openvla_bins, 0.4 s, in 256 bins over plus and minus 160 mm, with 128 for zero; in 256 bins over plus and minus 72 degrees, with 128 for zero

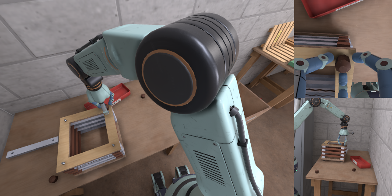R -205 43 588, -1 60 80, 99 10 -7, 40, tips 0 -28 146, 24 14 146, -24 14 146. Base. Head -13 53. Camera 681, 0 -61 -80

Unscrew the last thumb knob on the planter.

128 129 129 128 127 127 43 128 132 128 125 127 128 131 127 128 128 128 128 128 128
